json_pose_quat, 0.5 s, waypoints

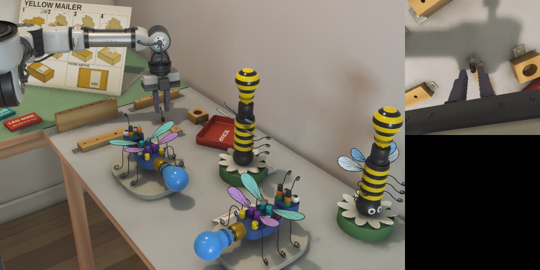R 745 167 811, -1 -1 -100, 96 -29 0, 20. Base. Camera 31 -945 1493, 53 68 -51, 79 -62 0
{"arm": {"position": [0.745, 0.167, 0.811], "rotation": [0.003, 0.805, 0.594, -0.008], "gripper": 0.020}, "base": [0.000, 0.000, 0.000]}

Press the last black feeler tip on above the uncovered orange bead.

{"arm": {"position": [0.746, 0.169, 0.806], "rotation": [0.003, 0.804, 0.594, -0.004]}}
